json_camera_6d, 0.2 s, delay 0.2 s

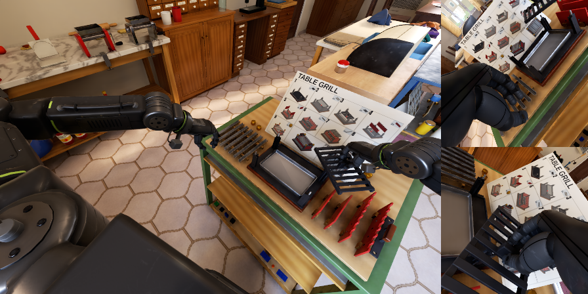R 392 52 560, 1 60 80, -6 -80 60, 5, tips 13 30 104, 20 47 105, 6 47 105, -8 36 47, -18 35 43. L -38 -4 568, 9 62 78, -89 40 -21, 16, tips 13 -25 104, 20 -53 105, 5 -54 105, -8 -34 55, -18 -33 50. Base. Head 29 49. Camera 640, 0 -66 -75
{"right": {"position": [0.392, 0.052, 0.560], "rotation": [-0.998, 0.049, -0.029, -0.056, -0.796, 0.603], "gripper": 0.005, "thumb": [0.013, 0.030, 0.104], "index": [0.020, 0.047, 0.105], "middle": [0.006, 0.047, 0.105], "ring": [-0.008, 0.036, 0.047], "little": [-0.018, 0.035, 0.043]}, "left": {"position": [-0.038, -0.004, 0.568], "rotation": [0.436, 0.677, -0.593, -0.895, 0.395, -0.207], "gripper": 0.016, "thumb": [0.013, -0.025, 0.104], "index": [0.020, -0.053, 0.105], "middle": [0.005, -0.054, 0.105], "ring": [-0.008, -0.034, 0.055], "little": [-0.018, -0.033, 0.050]}, "base": [0.000, 0.000, 0.000], "head": [0.515, 0.850]}

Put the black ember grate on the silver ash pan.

{"right": {"position": [0.327, 0.025, 0.579], "rotation": [-0.922, 0.300, -0.246, -0.388, -0.738, 0.553], "gripper": 0.000, "thumb": [0.016, 0.050, 0.096], "index": [0.018, 0.037, 0.102], "middle": [0.004, 0.038, 0.101], "ring": [-0.008, 0.035, 0.047], "little": [-0.018, 0.035, 0.043]}, "left": {"position": [-0.039, -0.004, 0.568], "rotation": [0.436, 0.677, -0.593, -0.895, 0.396, -0.206], "gripper": 0.016, "thumb": [0.012, -0.025, 0.105], "index": [0.020, -0.053, 0.105], "middle": [0.005, -0.053, 0.105], "ring": [-0.009, -0.034, 0.055], "little": [-0.018, -0.033, 0.050]}, "base": [0.000, 0.000, 0.000], "head": [0.515, 0.850]}
